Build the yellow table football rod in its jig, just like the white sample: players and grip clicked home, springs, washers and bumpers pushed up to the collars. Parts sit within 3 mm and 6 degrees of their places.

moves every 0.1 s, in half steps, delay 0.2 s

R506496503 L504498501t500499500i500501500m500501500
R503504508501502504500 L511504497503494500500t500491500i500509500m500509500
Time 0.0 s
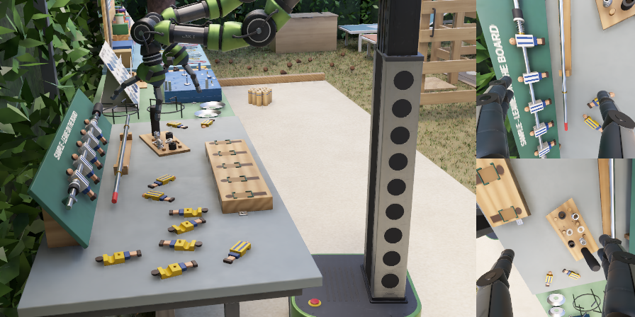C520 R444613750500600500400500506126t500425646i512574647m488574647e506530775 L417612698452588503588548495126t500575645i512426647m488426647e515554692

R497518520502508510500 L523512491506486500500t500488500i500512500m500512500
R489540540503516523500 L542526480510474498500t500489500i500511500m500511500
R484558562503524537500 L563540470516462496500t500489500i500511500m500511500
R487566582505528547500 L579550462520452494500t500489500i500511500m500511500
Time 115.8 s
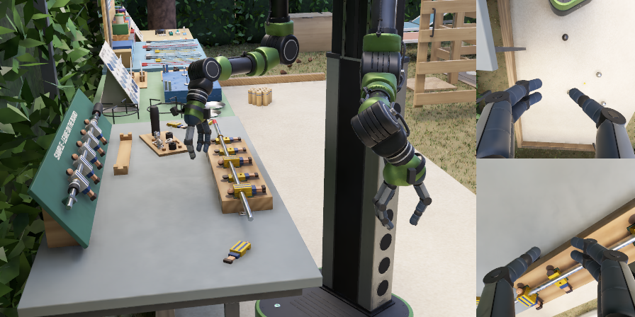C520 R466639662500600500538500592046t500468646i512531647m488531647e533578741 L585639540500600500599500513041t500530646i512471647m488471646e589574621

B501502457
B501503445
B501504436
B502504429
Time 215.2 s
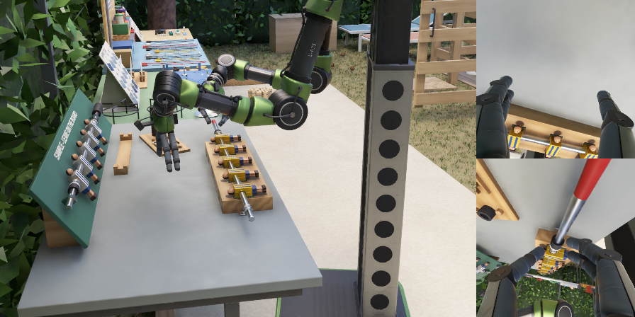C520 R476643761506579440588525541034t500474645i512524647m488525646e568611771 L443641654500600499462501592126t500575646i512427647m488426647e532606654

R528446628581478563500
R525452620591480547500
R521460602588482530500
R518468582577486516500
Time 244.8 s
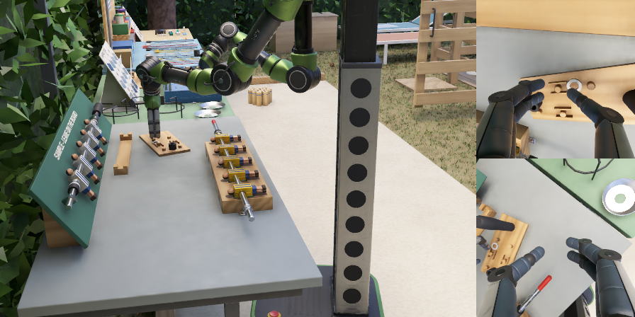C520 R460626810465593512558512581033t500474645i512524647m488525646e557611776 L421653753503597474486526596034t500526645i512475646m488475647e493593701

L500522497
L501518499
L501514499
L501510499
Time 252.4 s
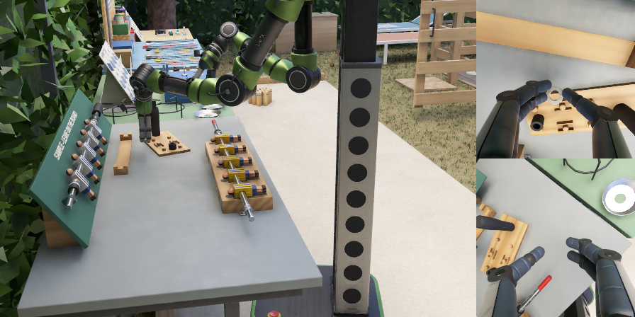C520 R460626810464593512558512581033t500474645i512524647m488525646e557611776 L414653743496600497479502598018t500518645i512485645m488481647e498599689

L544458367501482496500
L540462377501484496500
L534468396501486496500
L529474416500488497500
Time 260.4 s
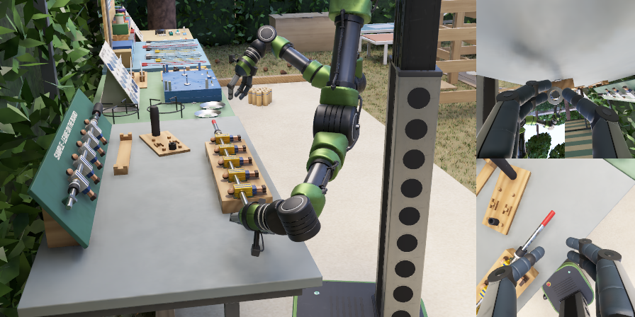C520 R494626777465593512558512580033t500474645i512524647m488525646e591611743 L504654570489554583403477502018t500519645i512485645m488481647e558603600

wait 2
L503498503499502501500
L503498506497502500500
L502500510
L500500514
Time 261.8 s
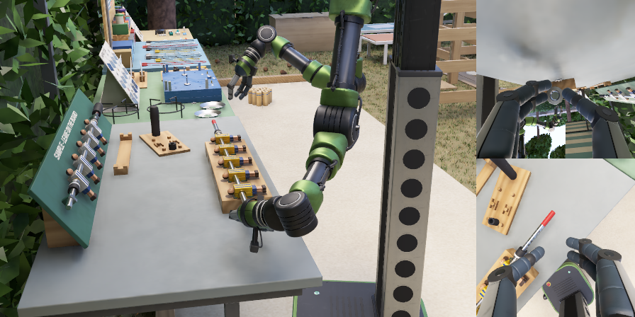C520 R494626777465593512558512580033t500474645i512524647m488525646e591611743 L504654574490555583403477503018t500519645i512485645m488481647e559604604

hold
L500498508
L500498517
L498498531
L496498541
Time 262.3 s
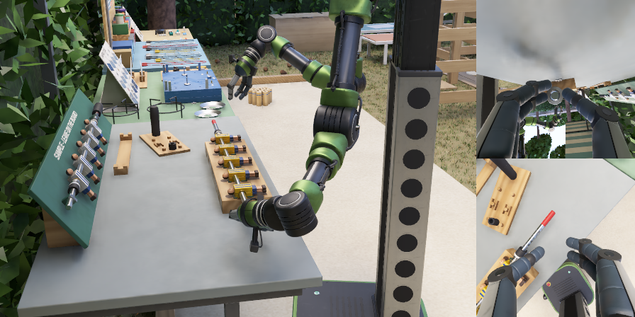C520 R494626777465593512558512580033t500474645i512524647m488525646e591611743 L504654575490555583403477503018t500519645i512485645m488481647e559604604

L496498544
L498498540
L499498527
hold
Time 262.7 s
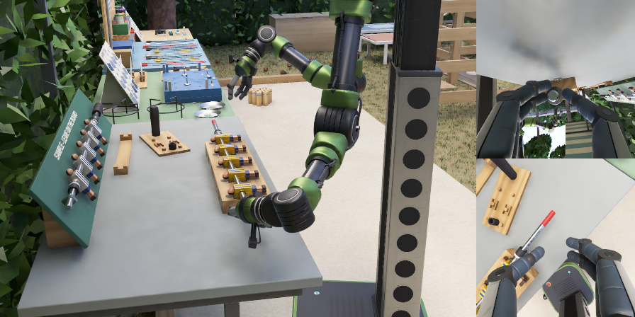C520 R494626777465593512558512580033t500474645i512524647m488525646e591611743 L503654580490555583403478503018t500519645i512485645m488481647e560606609

hold
hold
hold
Lt500498500m500504499
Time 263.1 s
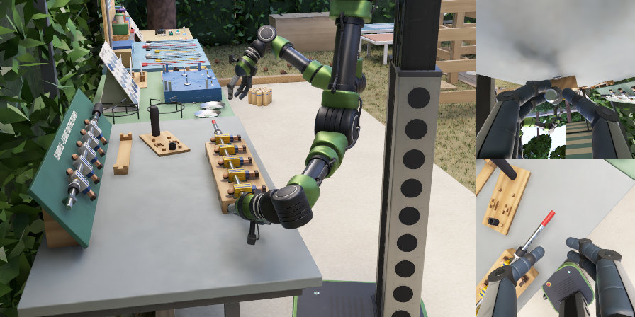C520 R494626777465593512558512580033t500474645i512524647m488525646e591611743 L503654583490555583403477503018t500519645i512485645m488481647e561607612

Lt500499500m500501500
Lt500501500i500498500m500498500
Lt500503500i500497500m500497500
Lt500504500i500495500m500496500
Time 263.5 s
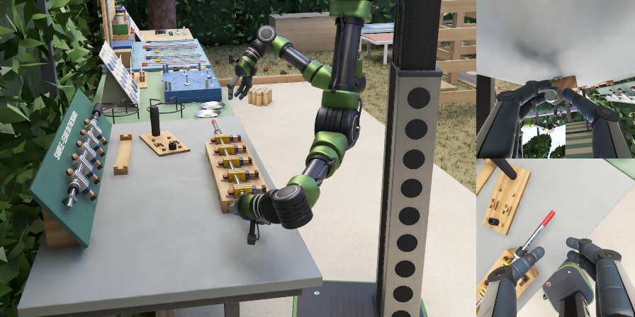C520 R494626777465593512558512580033t500474645i512524647m488525646e591611743 L503654583490555583403477503020t500519645i512485645m488480647e561607612

Lt500505500i500493501m500496500
Li500493501
hold
Lt500501500
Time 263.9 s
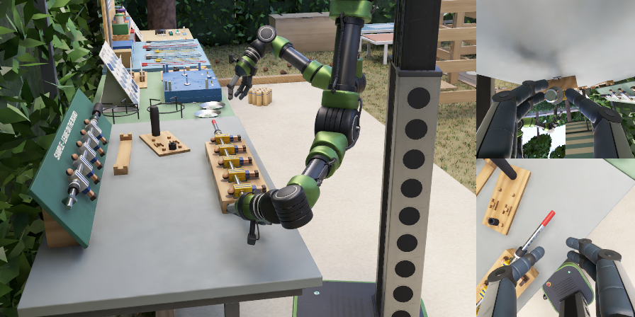C520 R494626777465593512558512580033t500474645i512524647m488525646e591611743 L503654583490555583403477503029t500524645i512480646m488476647e561607612

hold
L503490494t500501500i500499500
L505478483
L503450477499502504500
L498414484497504509500
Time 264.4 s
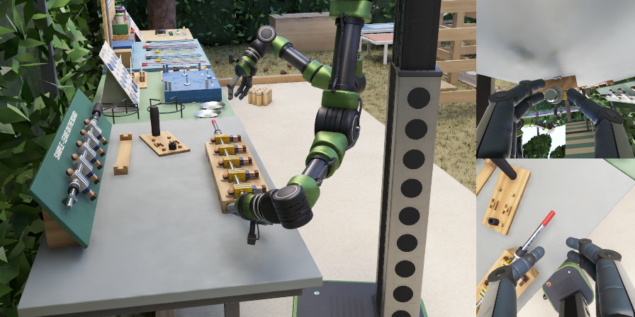C520 R494626777465593512558512580033t500474645i512524647m488525646e591611743 L503654583490555583403477503033t500526645i512476646m488475647e561607612

L482398519493512518500
L461406568486520531500
L446430615483528543500t500499500
L438452644484534548500
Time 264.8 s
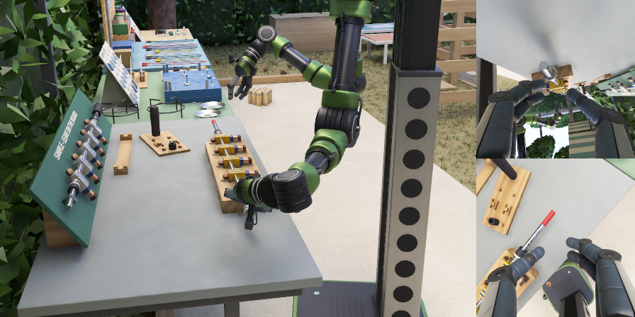C520 R494626777465593512558512580033t500474645i512524647m488525646e591611743 L501642581489557582404472507034t500526645i512476646m488475647e561607611

L437470656484536551500
L435480661484536551500
L437488662484534551500
L437492662482534550500
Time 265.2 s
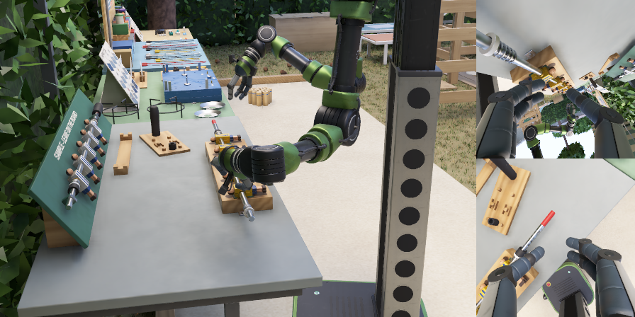C520 R494626777465593512558512580033t500474645i512524647m488525646e591611743 L491635602489562578417452527033t500525645i512476646m488475647e563609622

L437494665482534550500
L437494665479534550500
L437496665479534550500
L438498663478532548500
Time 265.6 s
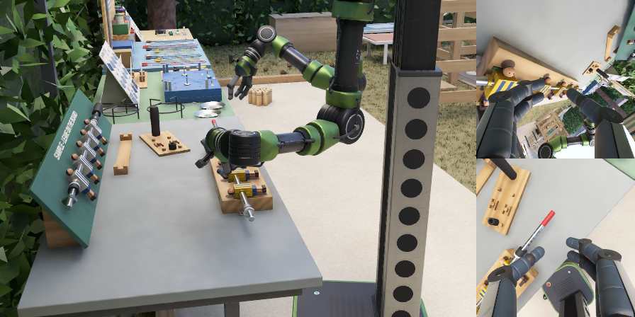C520 R494626777465593512558512580033t500474645i512524647m488525646e591611743 L481634627487567573439436547033t500525645i512475646m488475647e566611631

L438500663478532548500
L440500665475532548500
L440502665472532548500
L440502665469532546500
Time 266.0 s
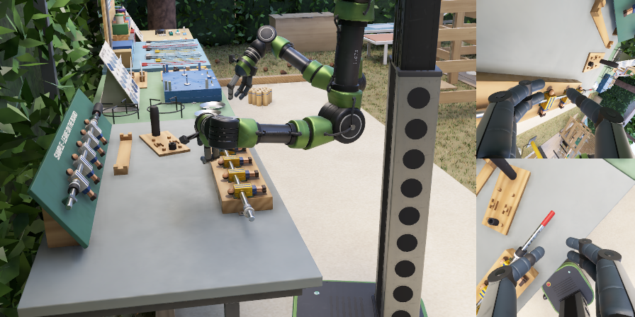C520 R494626777465593512558512580033t500474645i512524647m488525646e591611743 L470633653482572567466431564033t500525645i512475646m488475647e567611634

L442502665467532546500
L442502665465532544500
L444504666462534544500
L442504668458532543500
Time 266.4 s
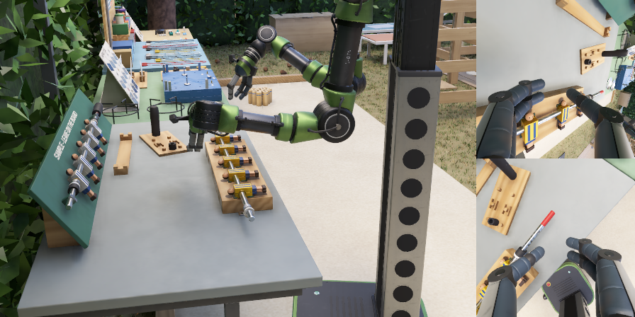C520 R494626777465593512558512580033t500474645i512524647m488525646e591611743 L461634675476577559491438578033t500525645i512475646m488475647e562610635

L442506668457532541500
L444508669452532540500
L445512667448532539500
L447514669444532537500
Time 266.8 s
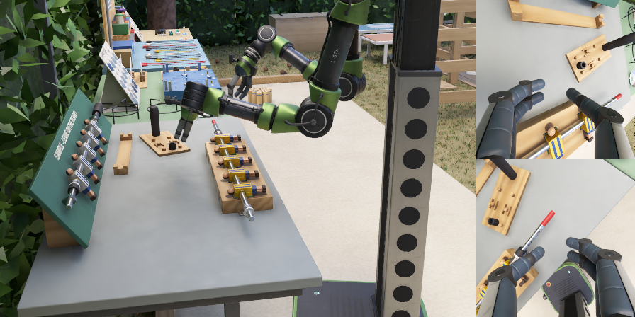C520 R494626777465593512558512580033t500474645i512524647m488525646e591611743 L451635703466583545521460589033t500525645i512475646m488475647e551608641

L449522663444530535500
L454532653444528532500
L463544626452524526500
L477552589465518519500
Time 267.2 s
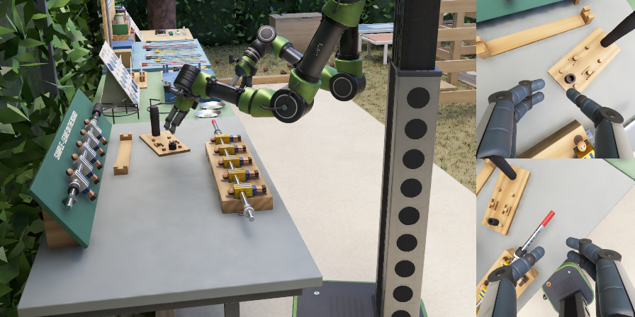C520 R494626777465593512558512580033t500474645i512524647m488525646e592611743 L441639729456586526541494591033t500525645i512475646m488475647e536602655

L489554551477510512500
L499546521
L501532507
L503518500
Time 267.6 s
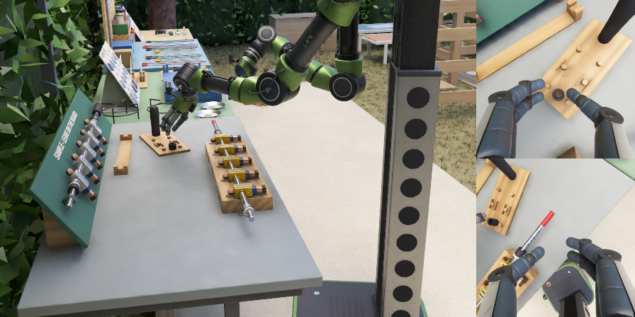C520 R494626778465593512558512580033t500474645i512524647m488525646e592611743 L437647743449585514549515586033t500525645i512475646m488475647e527593669

hold
hold
hold
hold
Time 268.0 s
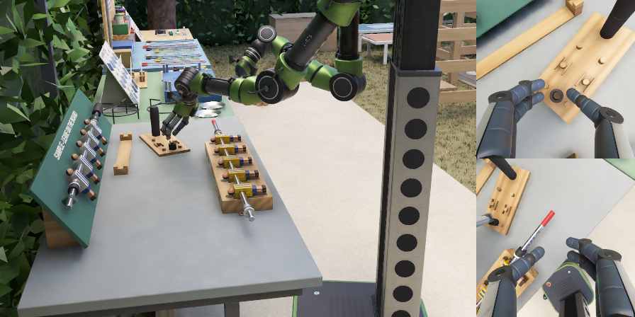C520 R494626778465593512558512580033t500474645i512524647m488525646e592611743 L437650743449585513549517586033t500525645i512475646m488475647e527592670

hold
hold
L501498496
hold
L501498496
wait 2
L503512494
L503524491
L503536491503500500500
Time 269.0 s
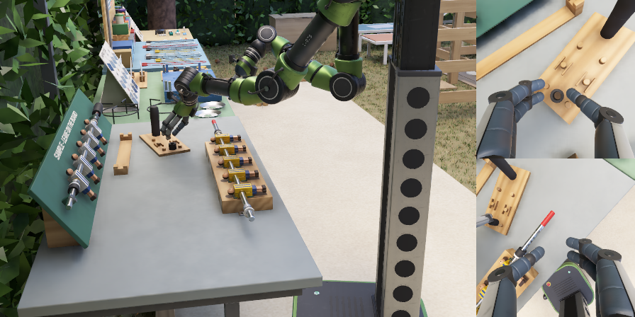C520 R494626778465593512558512580033t500474645i512524647m488525646e592611743 L437650743449585513549517586033t500525645i512475646m488475647e527592670

L503540494
L503536497
L503528497500500500500
L501516499
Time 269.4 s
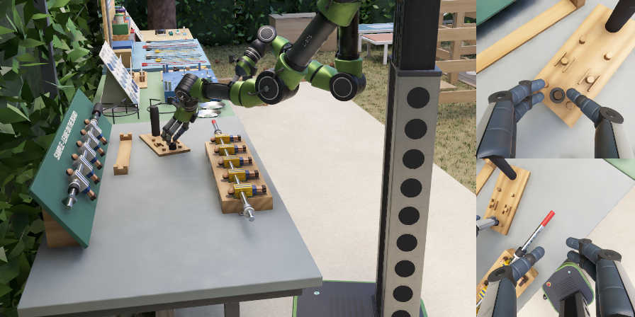C520 R494626778465593512558512580033t500474645i512524647m488525646e592611743 L437656742449585514549516586033t500525645i512475646m488475647e527592669

L501508499
hold
hold
hold
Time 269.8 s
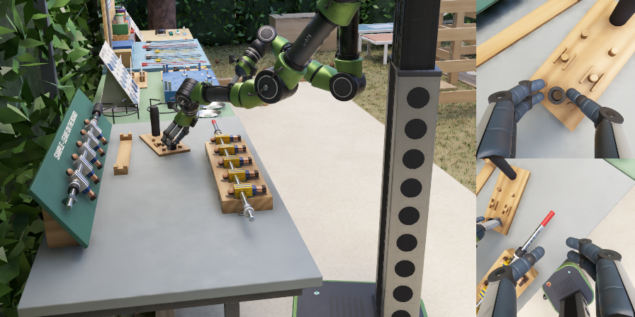C520 R494626778465593512558512580033t500474645i512524647m488525646e592611743 L437659742449585513549516586033t500525645i512475646m488475647e526592670

L503498500
L503498503t500497500i500503500m500505499
Lt500496500i500504500m500506499
L503498503t500496501m500506500
Lt500496500i500504500m500505500
Lt500496500i500504500
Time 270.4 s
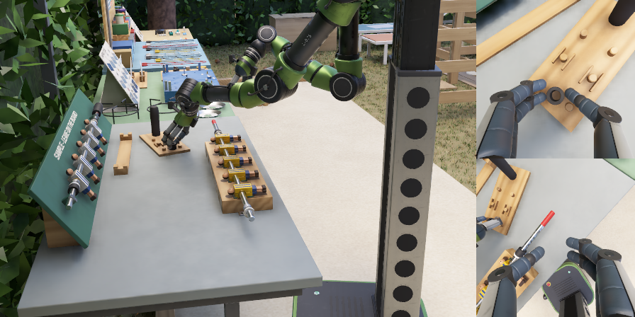C520 R494626778465593512558512580033t500474645i512524647m488525646e592611743 L437659743449585513549516586027t500522645i512478646m488479646e526591670

Lt500498499i500501500m500501499
Lt500495498i500501499m500504498
Lt500494498i500502499m500505498
L501494499
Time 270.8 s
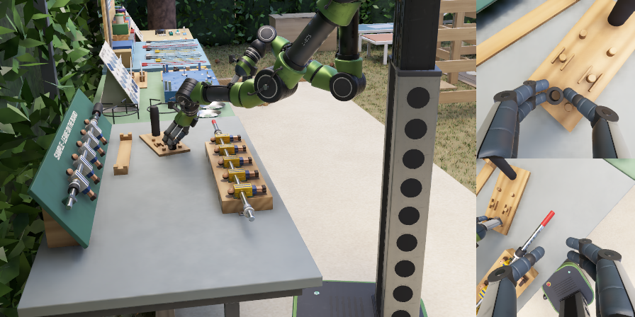C520 R494626778465593512558512580033t500474645i512524647m488525646e592611743 L437659743449585513549516586022t500520645i512481646m488480647e526591670

L503478497i500502500m500506499
L503460491503500500500m500507499
L507440459514494494500m500507498
L513430421528488486500i500501500m500508498
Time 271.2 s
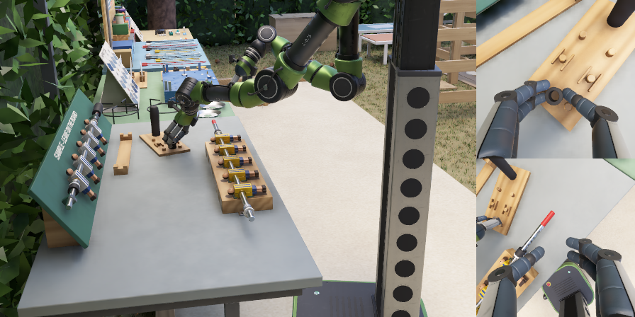C520 R494626778465593512558512580033t500474645i512524647m488525646e592611743 L437658743449585513549516586020t500518645i512483645m488480647e526591670

L523436377542482474500
L529450347551480468500
L535466333553476465500
L538476327552474464500
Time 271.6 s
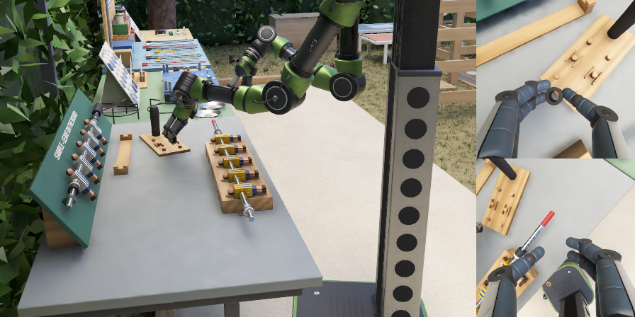C520 R494626778465593512558512580033t500474645i512524647m488525646e592611743 L439648731455586523544499590019t500518645i512484645m488481647e531597661

L541482327551474463500
L541486327548474463500
L541490327545472460500
L542492326542472460500
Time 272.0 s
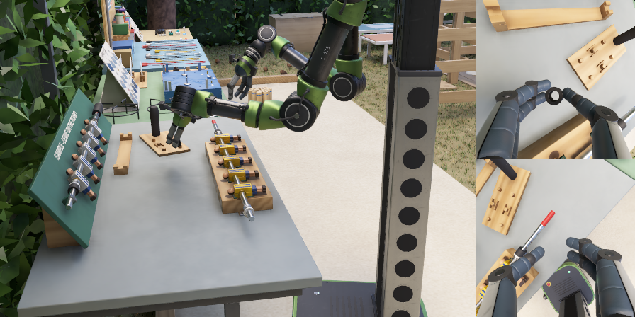C520 R494626777464593512558512580033t500474645i512524647m488525646e592611743 L445644705467585542528466590019t500518645i512484645m488481647e541605646

L542494326538472459500
L543494327535472459500
L545496328531472457500
L545496328529472456500
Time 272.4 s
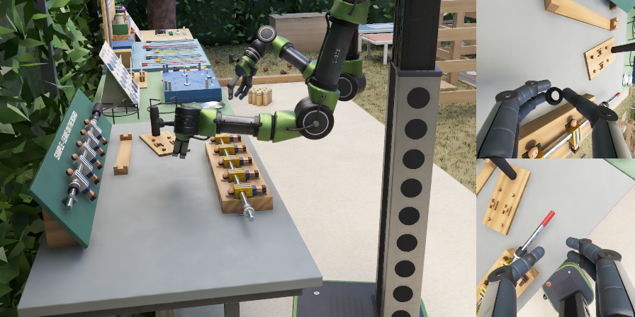C520 R494626777464593512558512580033t500474645i512524647m488525646e591611743 L452643678478579557505443582019t500518645i512484645m488481647e549608636

L548498328526472456500
L548500328525470454500
L549500330522470454500
L550500328521470456500
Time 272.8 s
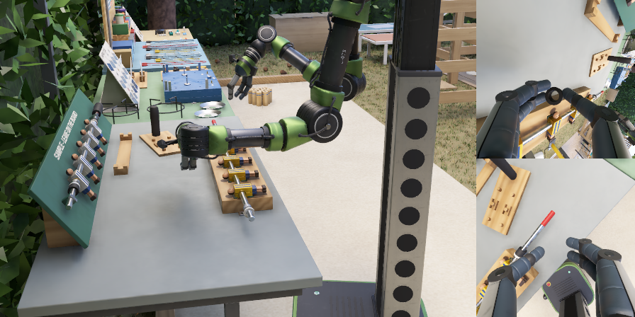C520 R494626777464593512558512580033t500474645i512524647m488525646e591611743 L459642651486574566478432570019t500518645i512484645m488481647e552608630

L552500330518470456500
L552500330516470455500
L555500333515470453500
L558500332514470452500
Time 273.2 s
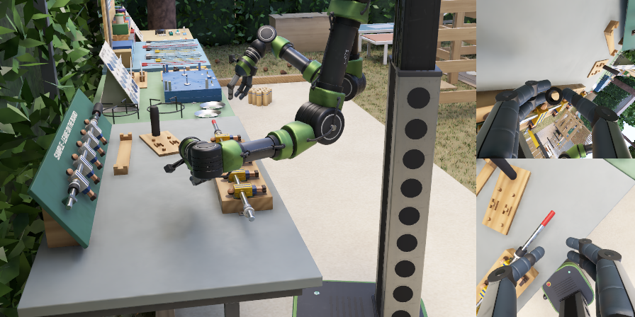C520 R494626777465593512558512580033t500474645i512524647m488525646e591611743 L466642625491568573452433557019t500518645i512484645m488481647e551608623

L560502332514470452500
L565504334512468450500
L570508337512466450500
L577512341511466449500m500509497
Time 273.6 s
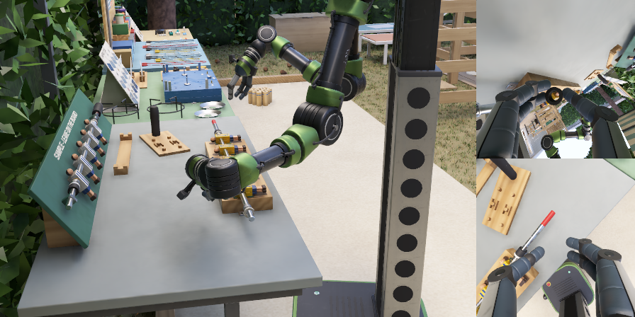C520 R494626777465593512558512580033t500474645i512524647m488525646e591611743 L475642599496563577428445542019t500518645i512484645m488481647e549605612

L589520349511464449500
L599530362512464448500
L609542388512464450500
L614552421512466453500
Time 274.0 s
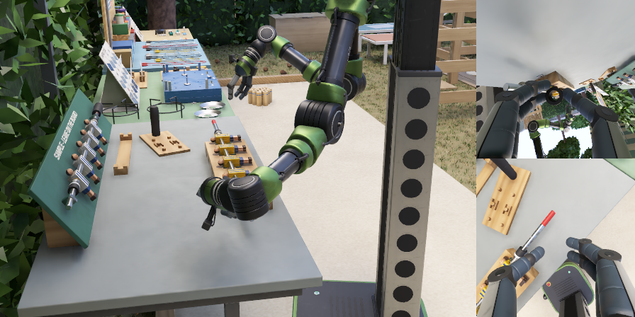C520 R494626777465593512558512580033t500474645i512524647m488525646e591611743 L487645574497559581409465523019t500519645i512484645m488481647e548599598

L593548468509474462500
L564538509508484474500
L533524532
L515512534
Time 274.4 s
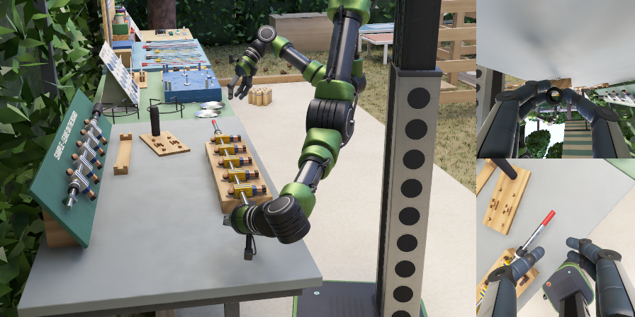C520 R494626777464593512558512580033t500474645i512524647m488525646e591611743 L503652562496553585401487504019t500519645i512484645m488481647e553596589

L505504524500498497500
L502500513499500499500
hold
hold
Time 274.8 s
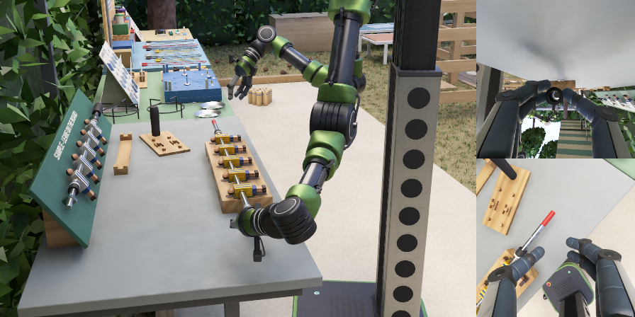C520 R494626777465593512558512580033t500474645i512524647m488525646e591611743 L505655567497552585400491502019t500519645i512484645m488481647e556599594

hold
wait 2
L501498504
hold
hold
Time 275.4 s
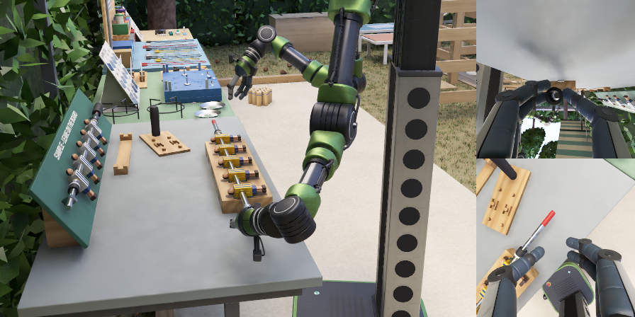C520 R494626777465593512558512580033t500474645i512524647m488525646e591611743 L505655567497553585400491502019t500519645i512484645m488481647e556600595

hold
L500498506503500500500
L499498510504502501500
L497498514
L497498514
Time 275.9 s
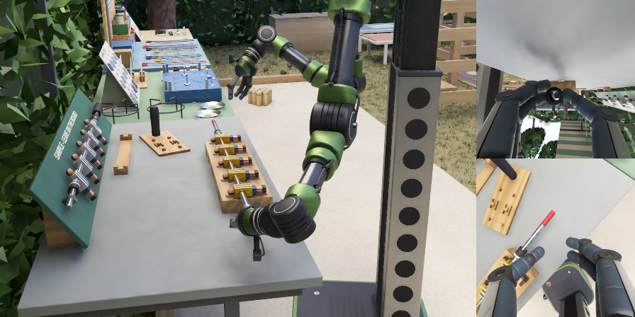C520 R494626777465593512558512580033t500474645i512524647m488525646e591611743 L505655568497552585400491502019t500519645i512484645m488481647e556600595

L499498516
L500498517
L500498520
L499498521
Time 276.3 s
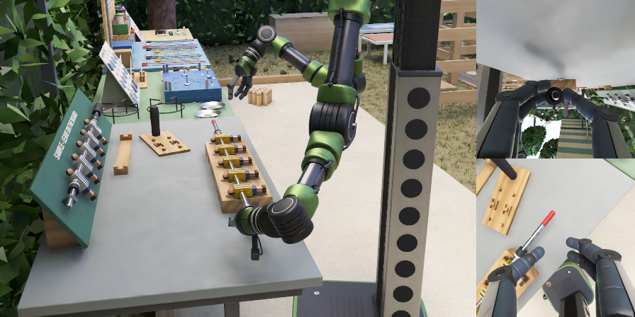C520 R494626777465593512558512580033t500474645i512524647m488525646e591611743 L504655570498551586400491503019t500519645i512484645m488481647e555600596

hold
hold
hold
L503498503
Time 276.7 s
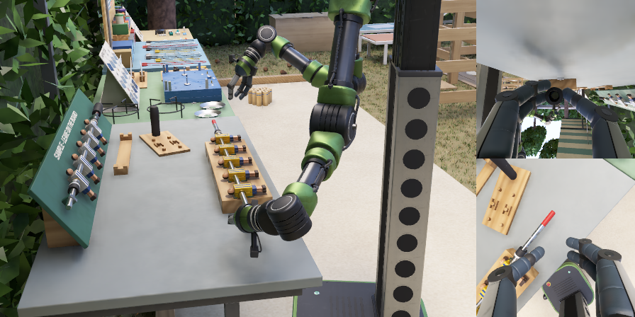C520 R494626777465593512558512580033t500474645i512524647m488525646e591611743 L504655572498551586400491503019t500519645i512484645m488481647e556602599

hold
hold
hold
L500498508
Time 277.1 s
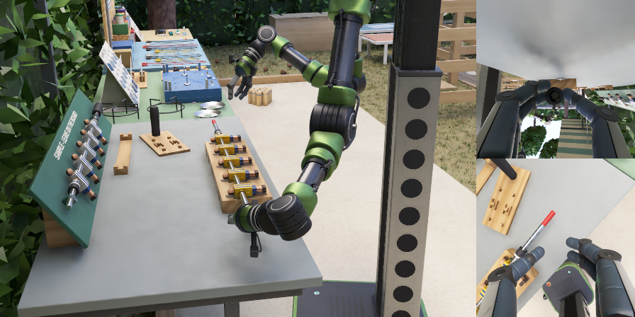C520 R494626777465593512558512580033t500474645i512524647m488525646e591611743 L504655572498551586400491503019t500519645i512484645m488481647e556602599

L499498516
L497498528
L496498538497500500500
L496496544486502497500
L495494545473504496500
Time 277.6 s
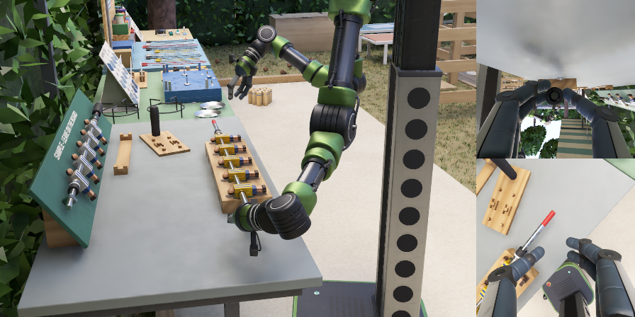C520 R494626777465593512558512580033t500474645i512524647m488525646e591611743 L504655574498551586400491503019t500519645i512484645m488481647e557603601

L495492548460506495500
L493492550456508493500
L494492558460508495500
L492492565470506496500
